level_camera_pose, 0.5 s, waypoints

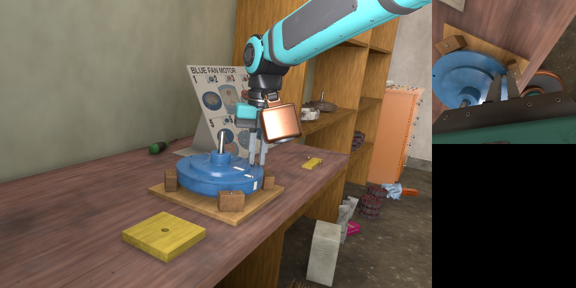R 107 221 724, 0 100 0, 100 0 5, 13. Camera 297, 2 26 97, 100 -7 0
R527555431500600500600500505013

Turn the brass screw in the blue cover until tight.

R527555431500600500591500458000
